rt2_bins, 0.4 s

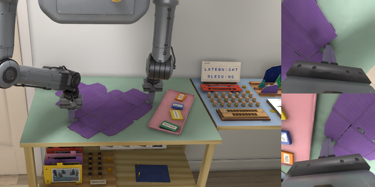R 327 -331 13, 6 -1 -100, 9 100 -1, 0. L 207 72 12, 0 0 -100, 10 100 0, 0. Base. Camera -1019 105 870, 83 -23 -50, -22 -97 8

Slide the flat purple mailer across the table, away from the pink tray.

0 78 150 128 129 139 128 255 110 158 128 128 128 128 254 128 128 128
